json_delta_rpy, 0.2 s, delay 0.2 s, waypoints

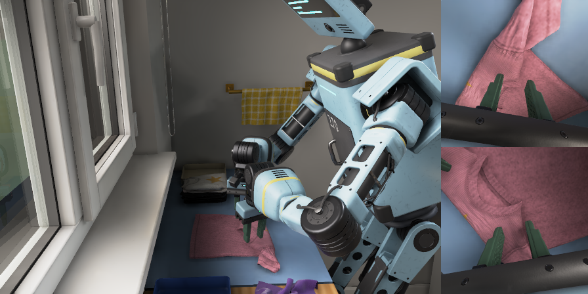R 386 -28 805, 4 11 -99, 96 -27 1, 35. L 370 107 807, 7 -19 -98, 89 45 -2, 35. Base. Camera 474 1174 1416, -1 -95 -30, -100 2 -3

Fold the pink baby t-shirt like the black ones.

{"right": {"position": {"x": -2.0, "y": 2.0, "z": -24.0}, "rotation": {"roll": 0.3, "pitch": 0.5, "yaw": -0.3}}, "left": {"position": {"x": -4.0, "y": 0.1, "z": -24.0}, "rotation": {"roll": 0.5, "pitch": -0.5, "yaw": 1.2}}, "base": {"forward": -0.5, "left": 0.4, "turn_left": 0.0}}
